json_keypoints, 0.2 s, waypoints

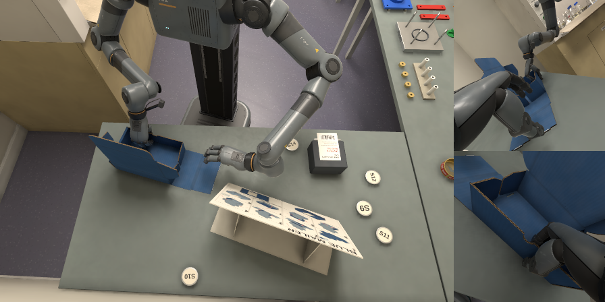R 424 -101 18, -18 -2 -98, 97 14 -19, 0, tips 17 38 123, 24 52 123, 6 51 123, -13 49 121. L 443 205 74, 0 -50 -87, -2 87 -50, 70, tips 17 -3 124, 27 -90 125, 6 -90 124, -16 -90 121. Base. Camera 813 360 1020, -39 -13 -91, -30 95 -1
{"right": {"points": [446.5, -98.1, 135.6, 414.7, -102.0, 19.6, 434.1, -99.2, 15.9], "thumb": [16.9, 37.7, 122.8], "index": [24.0, 52.4, 122.7], "middle": [5.6, 50.6, 123.2], "ring": [-12.8, 49.2, 121.3]}, "left": {"points": [442.8, 264.1, 178.3, 442.2, 243.9, 51.7, 444.0, 165.5, 96.4], "thumb": [16.6, -3.1, 123.5], "index": [27.5, -89.7, 125.0], "middle": [5.6, -90.3, 124.2], "ring": [-16.4, -89.6, 121.2]}, "base": [0.0, 0.0, 0.000]}

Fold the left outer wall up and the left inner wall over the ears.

{"right": {"points": [447.2, -98.3, 152.3, 413.8, -102.8, 36.6, 433.6, -100.0, 32.6], "thumb": [20.0, 64.4, 110.2], "index": [23.0, 41.4, 117.8], "middle": [5.6, 44.2, 120.0], "ring": [-13.0, 48.9, 121.2]}, "left": {"points": [444.0, 260.6, 154.2, 443.3, 240.8, 27.4, 445.1, 161.8, 72.4], "thumb": [16.5, -3.1, 123.5], "index": [27.1, -89.2, 124.8], "middle": [5.6, -90.5, 124.2], "ring": [-16.3, -89.8, 121.2]}}
